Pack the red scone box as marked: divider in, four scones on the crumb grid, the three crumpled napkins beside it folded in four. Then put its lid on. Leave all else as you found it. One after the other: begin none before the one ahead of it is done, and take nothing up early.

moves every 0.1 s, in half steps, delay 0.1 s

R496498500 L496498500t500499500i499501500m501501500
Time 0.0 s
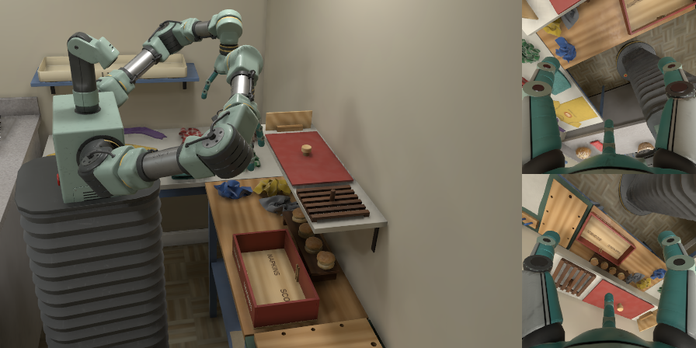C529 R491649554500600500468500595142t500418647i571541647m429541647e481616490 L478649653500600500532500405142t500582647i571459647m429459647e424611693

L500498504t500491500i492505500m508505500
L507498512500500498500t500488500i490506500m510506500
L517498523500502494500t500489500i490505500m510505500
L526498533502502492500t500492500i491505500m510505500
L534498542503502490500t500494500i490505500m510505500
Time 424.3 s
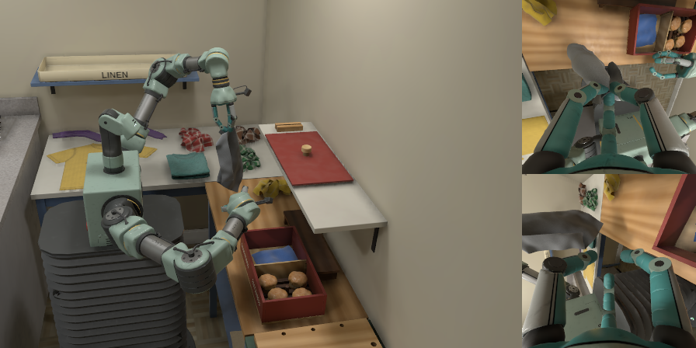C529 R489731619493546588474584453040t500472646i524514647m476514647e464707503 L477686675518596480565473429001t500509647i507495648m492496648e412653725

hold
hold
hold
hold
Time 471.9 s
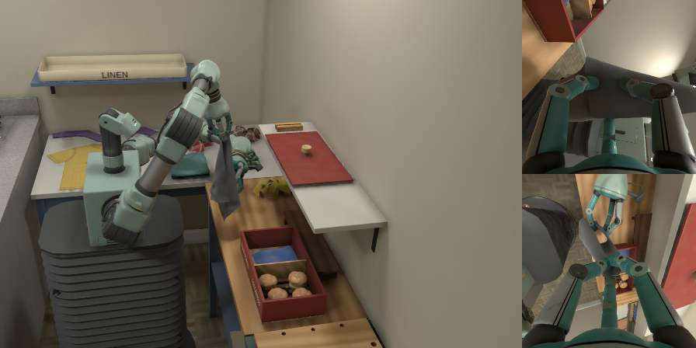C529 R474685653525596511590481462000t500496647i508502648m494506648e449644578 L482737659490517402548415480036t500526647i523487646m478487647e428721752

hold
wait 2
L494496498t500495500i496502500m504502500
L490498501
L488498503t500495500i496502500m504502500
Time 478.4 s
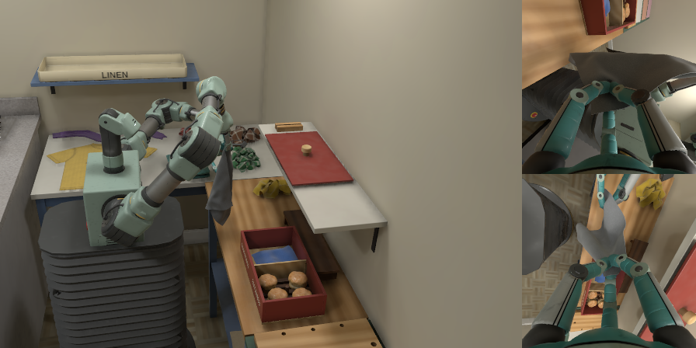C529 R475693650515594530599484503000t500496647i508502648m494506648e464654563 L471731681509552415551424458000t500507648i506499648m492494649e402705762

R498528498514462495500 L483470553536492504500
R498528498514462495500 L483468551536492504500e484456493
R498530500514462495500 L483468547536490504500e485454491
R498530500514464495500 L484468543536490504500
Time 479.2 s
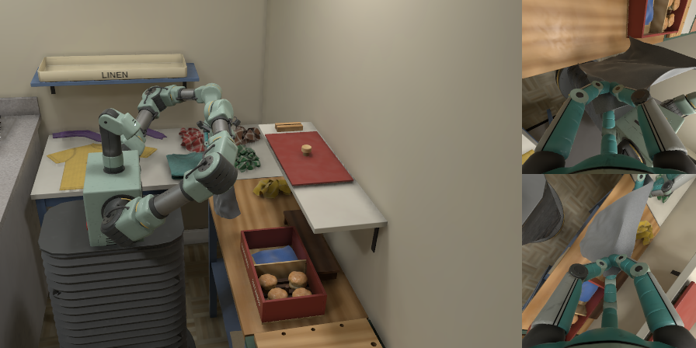C529 R475703651504588548588474539000t500496647i508502648m494506648e474667555 L466722698513581443558447438000t500507648i506499648m492494649e396693760

R494530508517468489500 L487466523536492504500
R495530512517468489500 L489466521534494504500
R495528512515470489500 L491468517532494504500
R497526512513472489500 L493472512528494502500
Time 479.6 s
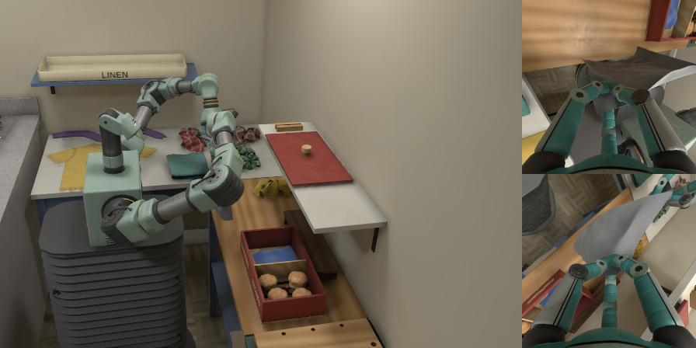C529 R474710654499582557575463554000t500496647i508502648m495507648e480677552 L464717704514592464563464431000t500507648i506499648m492494649e397683756

R497518510512478491500 L494476506524496503500
R496514506508484494500 L494482502518496501500
R496506502
R498502500502496498500 L496494498
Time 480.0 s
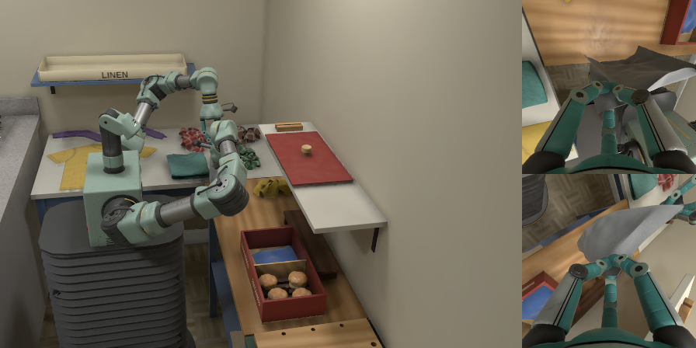C529 R474713656495579562566456561000t500496647i508502648m495507648e482681551 L463713706513596477565474429000t500507648i506499648m492494649e397678753

hold
hold
hold
hold
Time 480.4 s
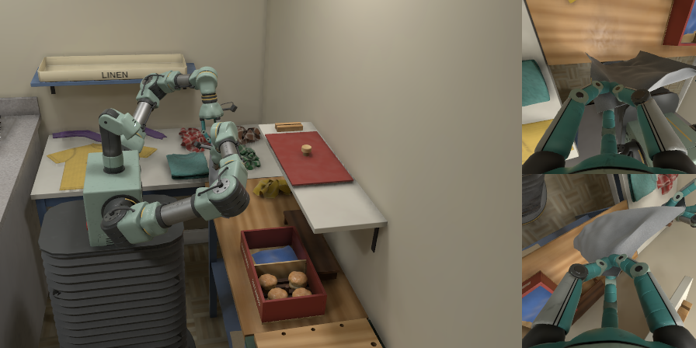C529 R474713656495578562565455561000t500496647i508502648m495507648e482682551 L463713706513597478565475429000t500507648i506499648m492494649e397678753

hold
hold
R498496498
hold
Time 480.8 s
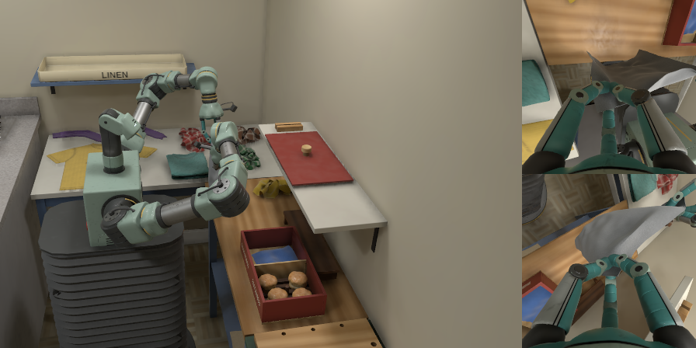C529 R474713656495578562565456561000t500496647i508502648m495507648e482682551 L463713706513597478565475429000t500507648i506499648m492494649e397678753

hold
E503500
E519500
E544500
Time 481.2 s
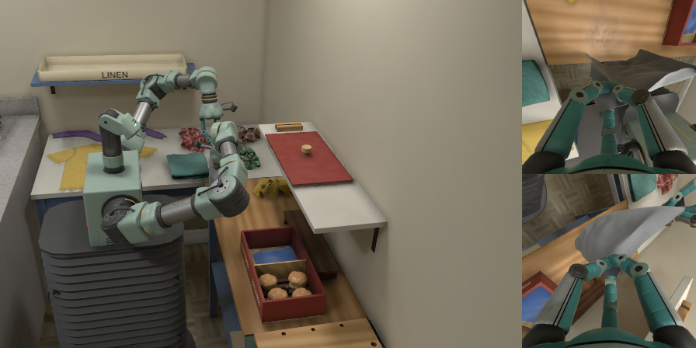C529 R474713656495578562565456561000t500496647i508502648m495507648e482682551 L463713706513597478565475429000t500507648i506499648m492494649e397678753

E563500
E563500
E544500
hold
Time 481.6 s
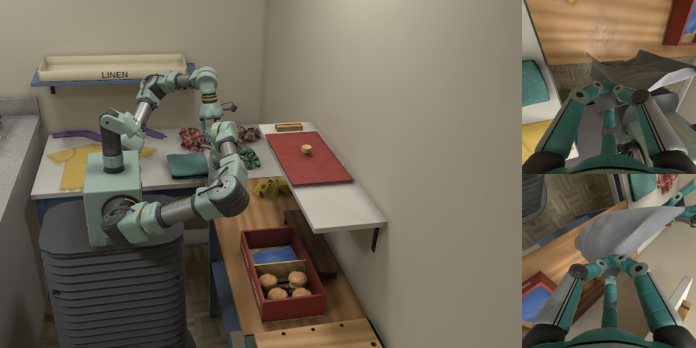C529 R474713656495578562565456561000t500496647i508502648m495507648e482682551 L463713706513597478565475429000t500507648i506499648m492494649e397678753

hold
hold
hold
hold
hold
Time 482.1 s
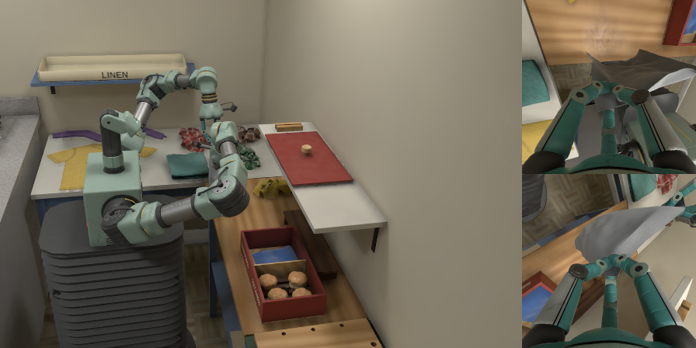C529 R474713656495578562565456561000t500496647i508502648m495507648e482682551 L463713706513597478565475429000t500507648i506499648m492494649e397678753

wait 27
R489498493 L489498495
R479500491 L479498495502500500500
R464502488500500500500 L463500493
R454506485498502502500 L452504493504500499500e472504508
R444510483 L443510491
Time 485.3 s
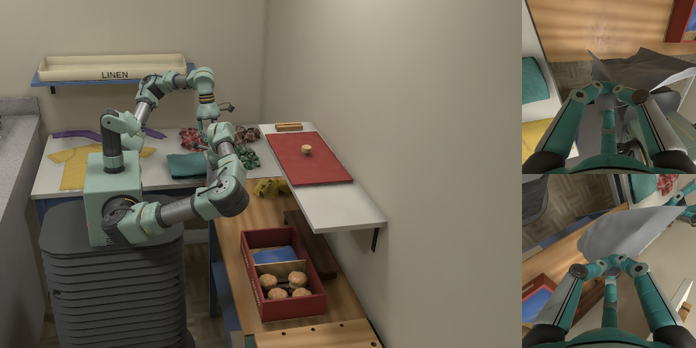C529 R469714655495579562566456561000t500496647i508502648m495507648e482681550 L458714705514597479565475428000t500507648i506499648m492494649e394679754

R440518482496502501500 L439518490504500499500
R440528482496502501500 L439528488
R448538484496504501500 L445536489504500499500
R458548486 L457548490
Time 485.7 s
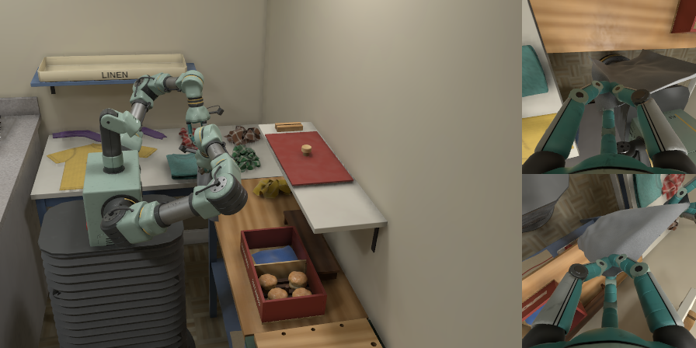C529 R460718653496580560567458561000t500496647i508502648m495507648e481679550 L449717704514597481565476428000t500507648i506499648m492494649e389681756

R470558489498502502500 L469556493503500497500
R477564491498502502500 L479562495
R483566494498502500500 L484564496501500496500
R486566497 L488566497
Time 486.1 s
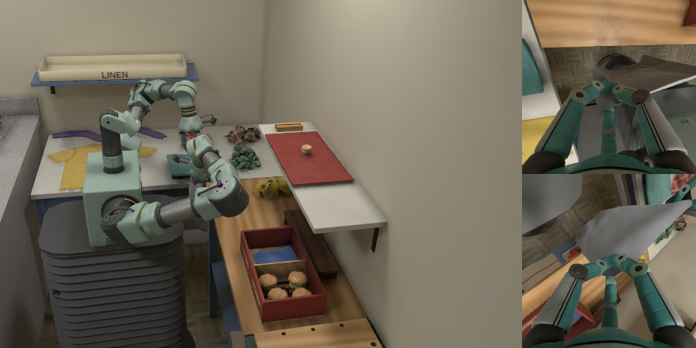C529 R455729651496581559568459561000t500496647i508502648m495507648e483682552 L444729704516597482565476428000t500507648i507499648m492494649e385689760

R490566498498502498500 L491566496501500496500
R495566497e513524513 L495566497501498496500e491530510
R497566497498502498500 L497564497501498494500
R499562496 L497560497
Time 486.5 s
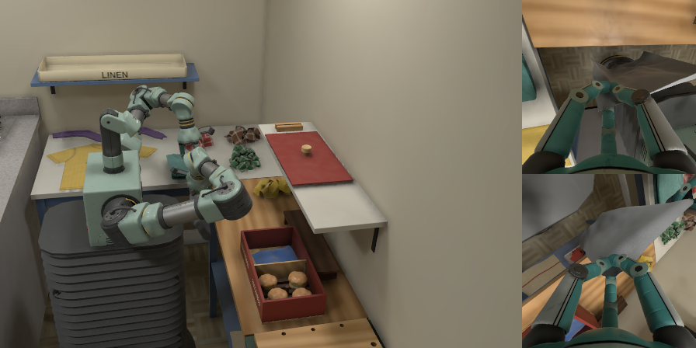C529 R454741651498581558568459560000t500496647i508502648m495507648e485687554 L443741703518597483565475428000t500507648i507499648m492494649e383695762

R498554498498500498500 L497554497501500496500
R498542498 L498542498501500496500
R498530498498500498500 L498530498
R498516498
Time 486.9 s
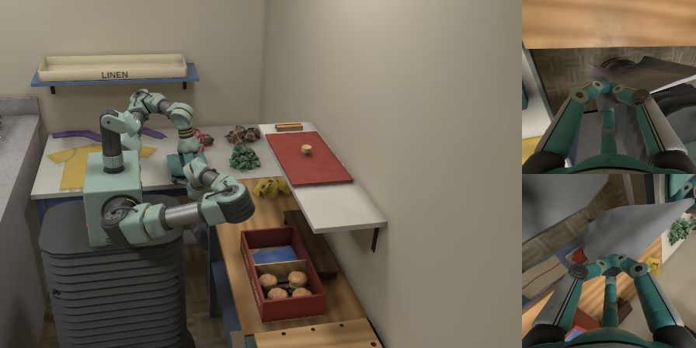C529 R454750651499582557568459561000t500496647i508502648m495507648e487691556 L443749703521596483564474428000t500507648i507499648m492494649e383700764

hold
L498498498
hold
hold
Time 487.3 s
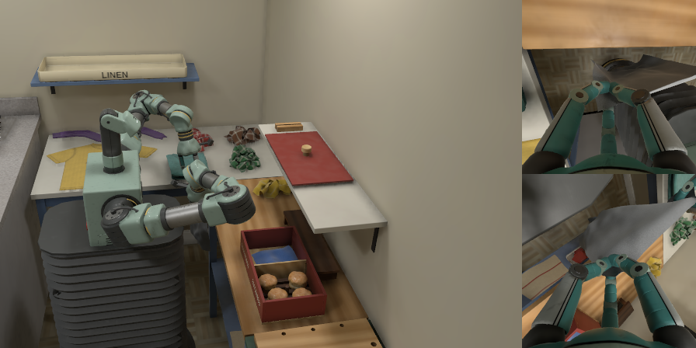C529 R454751651499582557568458561000t500496647i508502648m495507648e487691557 L443750703521596483564474428000t500507648i507499648m492494649e383700764

hold
hold
hold
hold
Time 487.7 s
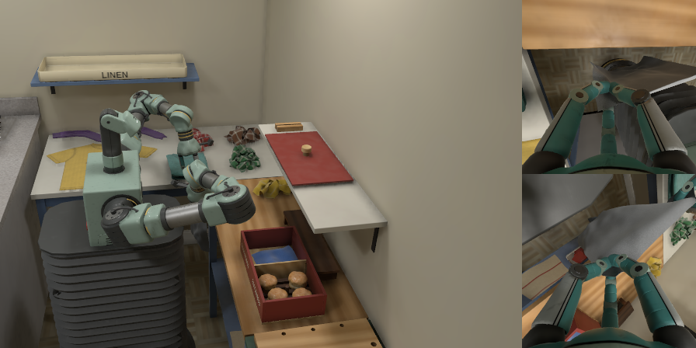C529 R454751651499582557568458561000t500496647i508502648m495507648e487691557 L443750703521596483564474428000t500507648i507499648m492494649e383700764

hold
hold
hold
hold
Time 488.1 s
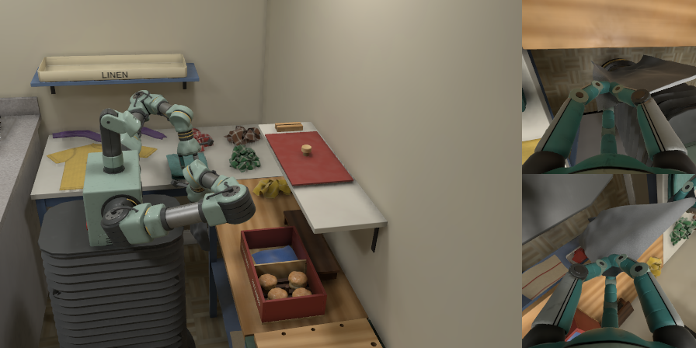C529 R454751651499582557568458561000t500496647i508502648m495507648e487691557 L443750703521596483564474428000t500507648i507499648m492494649e383700764

R504500499 L504500499
R510504500500502498500 L510504500500500498500
R520508501 L520508503
R528512502 L528510502
R534514504500500498500 L534512504501500496500
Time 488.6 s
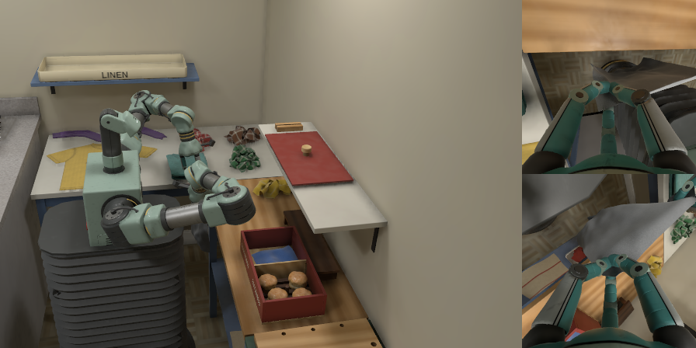C529 R456752652500582557568458560000t500496647i508502648m495507648e488692556 L445752704521596483564473428000t500507648i507499648m492494649e384700764

R538516505501500496500 L538514505
R540514505 L540514505501500496500
R542512505501502496500 L542514505501500496500
R542512505501502496500 L542512505501500494500
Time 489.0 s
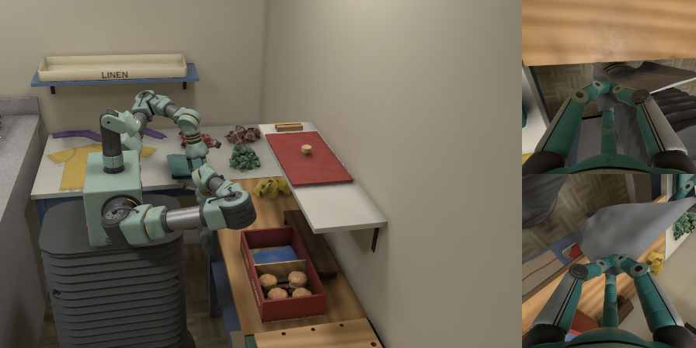C529 R464755653502582557567457560000t500496647i508502648m495507648e489696555 L453755705523596484564472428000t500507648i507499648m492494649e389700763

R542512505501502494500 L542512505
R542512505501502494500 L542510505501498494500e526490494
R542512505501502494500 L542510505501498494500
R544510506501502494500 L543508508502498492500
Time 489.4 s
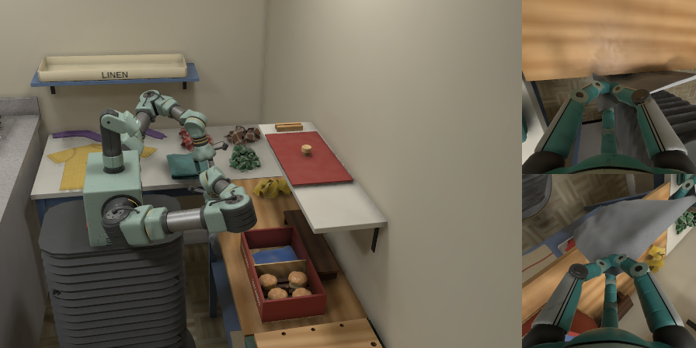C529 R471757654504582558567455559000t500496647i508502648m495507648e489697554 L460757706525595484563471428000t500507648i507499648m492494649e392699763

R544510506499502494500 L543508508502500492500
R544508506499504494500 L543508508502500492500
R541508507499502494500 L542508505501500494500
R537506507501502494500 L540506505501500494500
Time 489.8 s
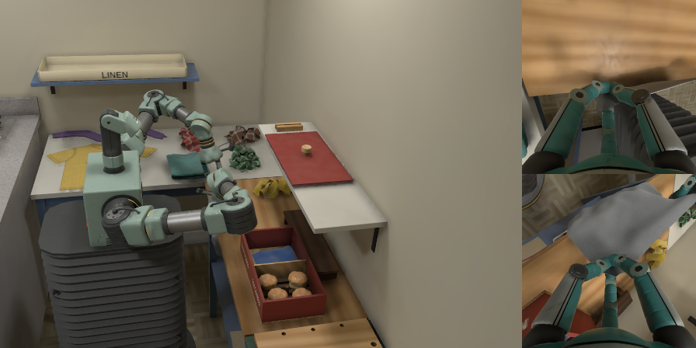C529 R479759655508582557566453558000t500496647i508502648m495507648e489699554 L468759708529594485562469428000t500507648i507499648m492494649e396698762

R534506504501502494500 L534506504
R526504502 L526502502501500496500
R520502501501502496500 L518500502
L510498500
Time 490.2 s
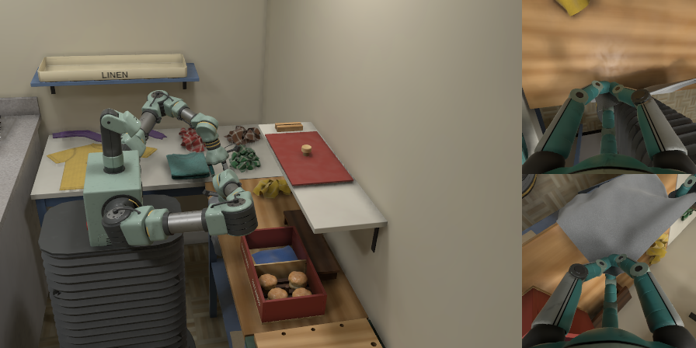C529 R485761657511581558565451558000t500496647i508502648m495507648e490700554 L474760709531594486562468428000t500507648i507499648m492494649e400698761

R504498499 L504498499500500498500
hold
hold
hold
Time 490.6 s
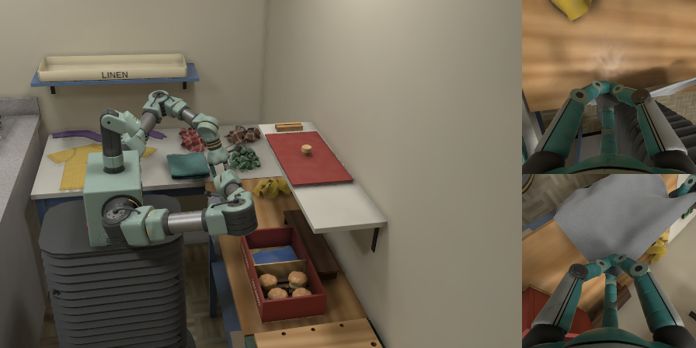C529 R486761657511581558565450557000t500496647i508502648m495507648e490700554 L475761709532594486561468428000t500507648i507499648m492494649e401698761

hold
hold
hold
hold
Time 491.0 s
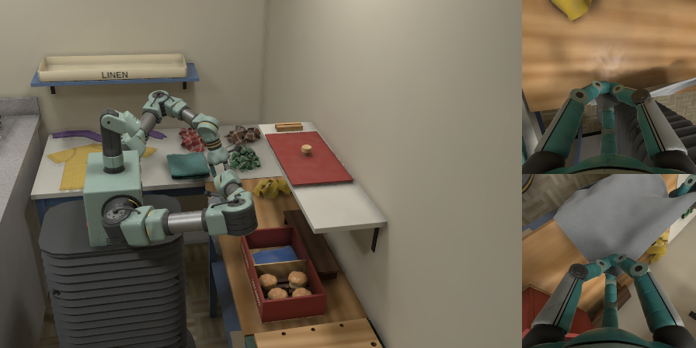C529 R486761657511581558565450557000t500496647i508502648m495507648e490700554 L475761709532594486561468428000t500507648i507499648m492494649e401699761

hold
hold
hold
hold
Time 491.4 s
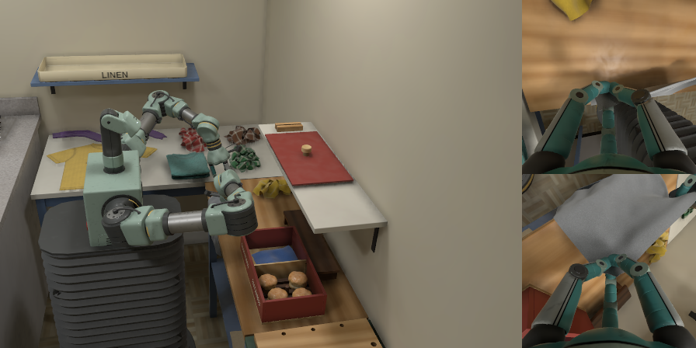C529 R486761657511581558565450557000t500496647i508502648m495507648e490700554 L475761709532594486561468428000t500507648i507499648m492494649e401699761

R504498499 L504496499500500498500
R512498501500500498500 L510496500
R523498505499502496500 L522498503501498494500
R531498507500502492500 L530498505501498494500
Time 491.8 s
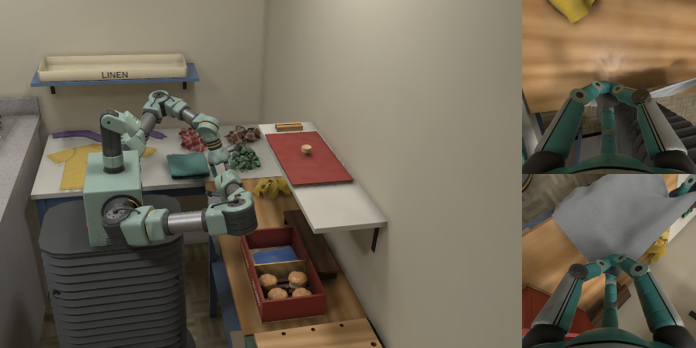C529 R487761657512581558565450557000t500496647i508502648m495507648e490701554 L476760709533593486561467428000t500507648i507499648m492494649e401699761

R539498509500502490500 L537498507502498492500
R543496508500502490500 L541496507502500492500
R545498508500504490500 L543496508502500490500
R547496509500504490500 L541498507502500490500e525492489
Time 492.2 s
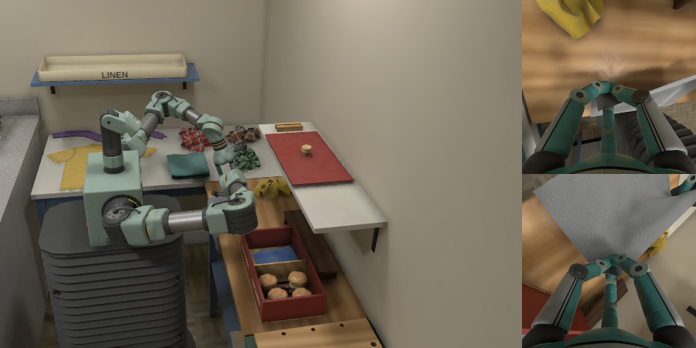C529 R496761659517580557563446556000t500496647i508501648m495507648e490700556 L484760711537592487560465428000t500507648i507499648m492494649e405699760

R547498509500504490500 L543498508502500490500e525494491
R547496509498504489500 L543496508502498490500
R547496509498504489500 L543496508502498492500
R547496509498504489500 L543494508502498492500
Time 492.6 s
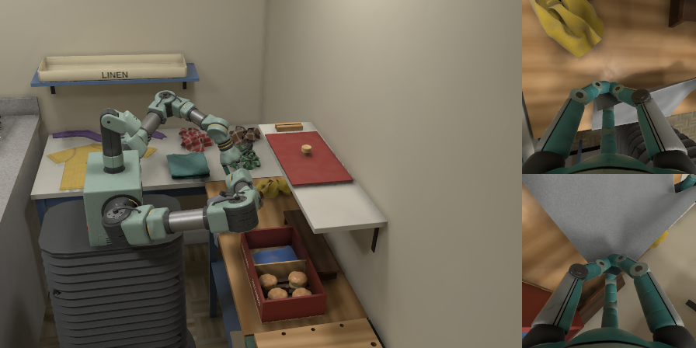C529 R503761661523579556561443555000t500496647i508501648m495507648e490700558 L491761712542590488559463428000t500507648i507499648m492494649e408698758

R547494509500502490500 L543494510502500492500
R545494508500502492500 L543492510502500492500
R543492508500502492500 L539492507502500492500
R537494507499504494500 L534492506
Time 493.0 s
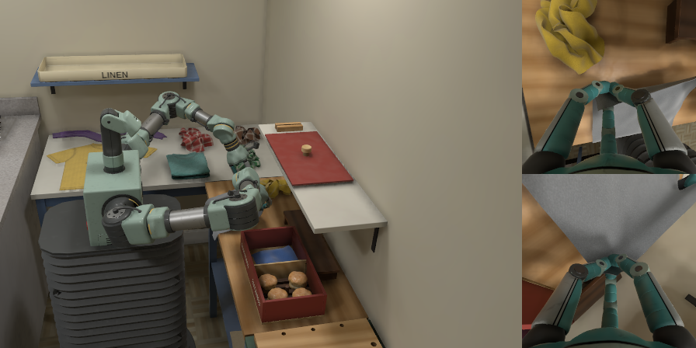C529 R513760663528578555558440555000t500496647i508501648m495507648e491700561 L500760714546588489558461428000t500507648i507499648m492494649e412698757

R530494505499502494500 L526494504501500494500
R520494503 L520494503
R510494500 L510496500
R504496499500502498500
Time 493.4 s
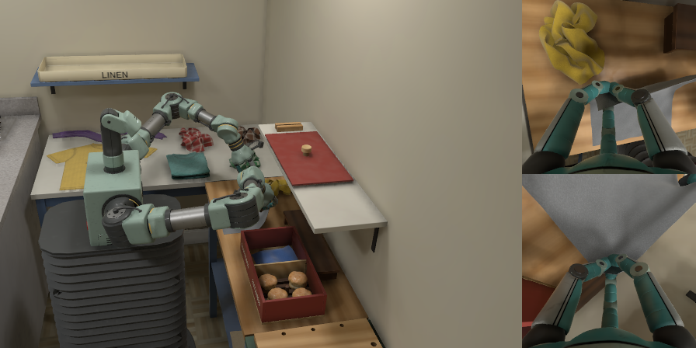C529 R517760664530578555557439555000t500496647i508501648m495507648e491700562 L504759715548587489557460428000t500507648i507499648m492494649e414698756

hold
hold
hold
R491496496 L493496496
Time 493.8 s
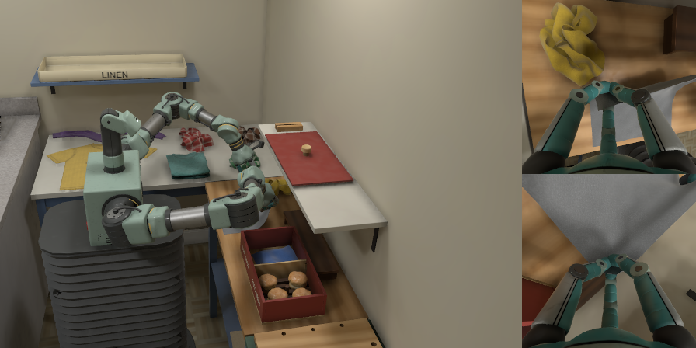C529 R518760664531578555557439554000t500496647i508501648m495507648e491700563 L504759715548587489557460428000t500507648i507499648m492494649e415698756

R485494494 L487494495502500502500
R475494492498500500500 L477492493
R467492490498500502500 L469492491499500504500
R458494488 L461492489499500504500
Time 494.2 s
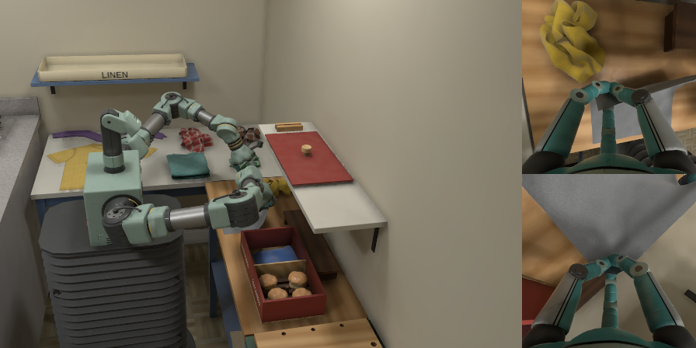C529 R514759663531578554557439555000t500496647i508501648m495507648e490699562 L501759714547588490557461428000t500507648i507499648m492494649e413698756

R454494487497498503500 L459494491499500504500
R452498487 L457496490499500504500
R452498487497500503500 L456500488499500506500
R452502487497500503500 L456502488
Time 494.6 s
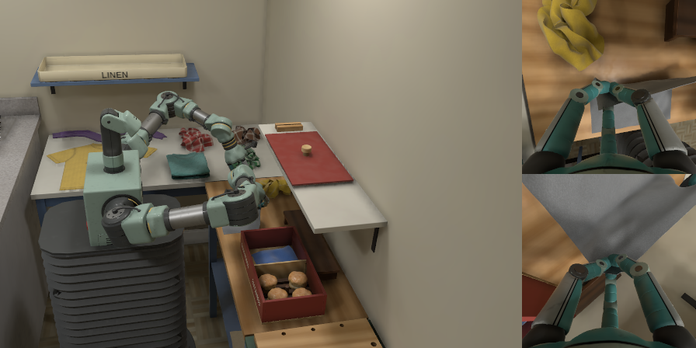C529 R507759662530579553558441556000t500496647i508501648m495507648e490697561 L495759713545589489558462428000t500507648i507499648m492494649e410698758

R452504487497500503500 L456504488499502504500
R452508487497498503500 L458508488499502504500
R451510489497498503500 L460510489e483500504
R453512489497500503500 L460514489499500504500e485502505
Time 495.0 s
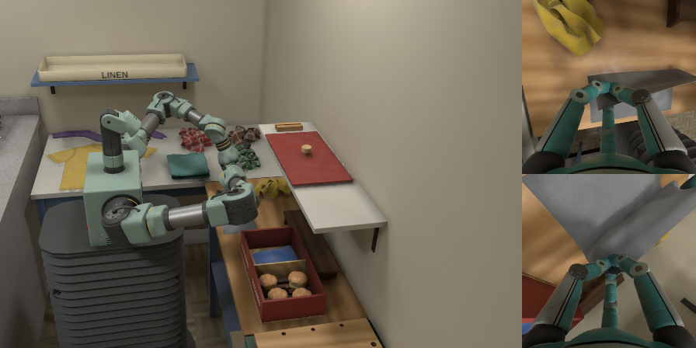C529 R499760660528580552559442557000t500496647i508501648m495507648e490696561 L487760712543590488558463428000t500507648i507499648m492494649e406699759

R455516490495500503500 L461516489
R458518488 L463520490499500504500
R460524489 L465524492
R461528489498500502500 L469528493
